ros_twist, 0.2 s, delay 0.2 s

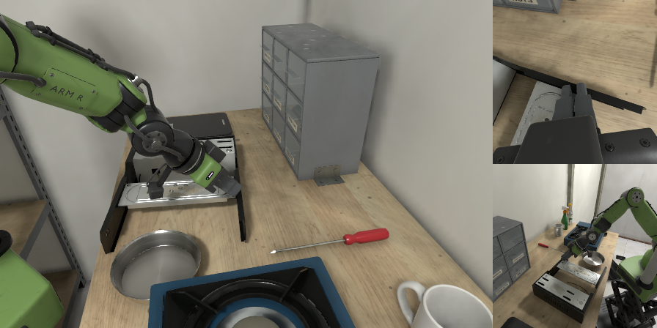R 230 509 939, 24 60 -76, 92 -39 -1, 7. Camera 563 84 1335, -48 69 -54, 83 56 -2

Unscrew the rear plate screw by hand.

twist: {linear: {x: 0.000, y: 0.000, z: 0.000}, angular: {x: 0.00, y: 0.00, z: 0.00}}
gripper: {position: 0.000}
